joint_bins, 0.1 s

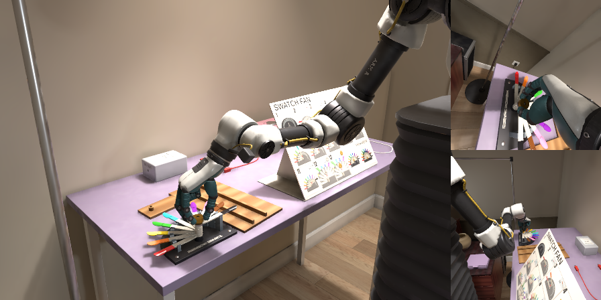R joints 1 27 98 12 -63 26, 453 -405 72, 0 1 -100, 94 -33 0, 17, tips 17 30 124, 24 61 125, 7 64 126, -10 41 58, -21 40 53. Torso joints 444. Base. Camera 857 231 508, -57 -75 -34, -79 61 -1

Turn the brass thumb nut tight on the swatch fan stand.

137 116 119 99 111 162 7 128 128 128 128 128 128 128 128 128 128 128 128 128 128 128 128 128 128 128
